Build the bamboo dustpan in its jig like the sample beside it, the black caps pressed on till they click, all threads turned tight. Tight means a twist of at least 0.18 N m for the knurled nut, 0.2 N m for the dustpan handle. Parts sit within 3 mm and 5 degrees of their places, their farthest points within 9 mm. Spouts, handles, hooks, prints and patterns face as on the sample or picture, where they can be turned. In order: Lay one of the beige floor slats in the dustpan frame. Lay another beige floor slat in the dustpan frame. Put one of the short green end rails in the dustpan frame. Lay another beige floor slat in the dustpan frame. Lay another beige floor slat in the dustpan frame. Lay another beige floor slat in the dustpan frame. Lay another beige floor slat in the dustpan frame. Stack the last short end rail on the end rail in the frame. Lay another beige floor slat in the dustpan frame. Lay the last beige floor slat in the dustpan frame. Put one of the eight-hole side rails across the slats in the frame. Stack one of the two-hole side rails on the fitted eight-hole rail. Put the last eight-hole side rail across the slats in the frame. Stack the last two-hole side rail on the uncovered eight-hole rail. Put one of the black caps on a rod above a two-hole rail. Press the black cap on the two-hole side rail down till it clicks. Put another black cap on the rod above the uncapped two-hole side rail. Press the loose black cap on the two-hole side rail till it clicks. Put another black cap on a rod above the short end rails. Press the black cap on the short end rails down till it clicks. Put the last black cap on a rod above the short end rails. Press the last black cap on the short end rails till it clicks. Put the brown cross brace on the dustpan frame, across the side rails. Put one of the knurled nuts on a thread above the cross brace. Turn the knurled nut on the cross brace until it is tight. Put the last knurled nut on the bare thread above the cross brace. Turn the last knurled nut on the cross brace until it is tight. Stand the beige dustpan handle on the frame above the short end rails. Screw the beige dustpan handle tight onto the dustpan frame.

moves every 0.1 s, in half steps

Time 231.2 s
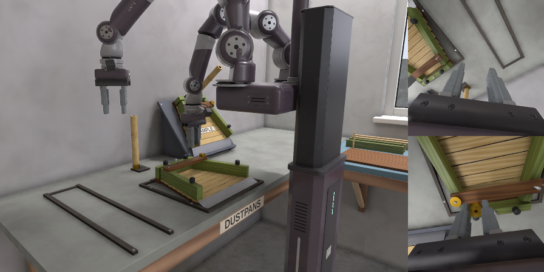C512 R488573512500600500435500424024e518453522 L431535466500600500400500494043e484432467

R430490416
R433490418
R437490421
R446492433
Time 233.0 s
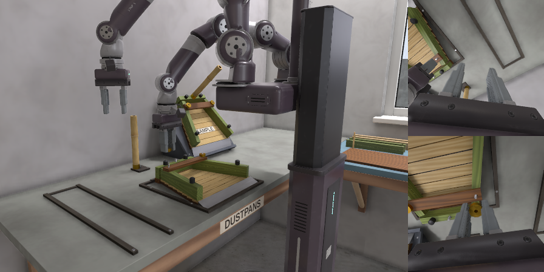C512 R468570488499600500435500424024e515466509 L431536466500600500400500494043e484432467

R504508501
R504520501
R504536501
R502542500498500502500
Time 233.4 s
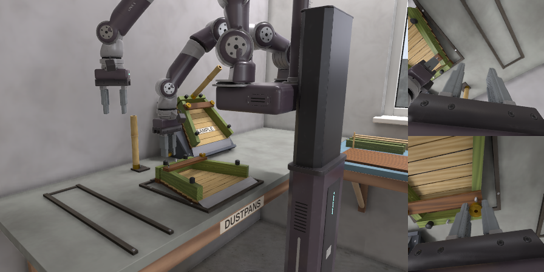C512 R468576488500600500435500424024e514469509 L431535466500600500400500494043e484432467

R504536499
R504524499
R504516499
R502512502
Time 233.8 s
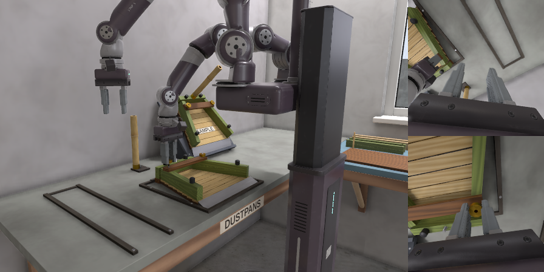C512 R468581488499600500435499424024e514474508 L431536466500600500400500494043e484432467

hold
R502500500
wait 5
R502496500
hold
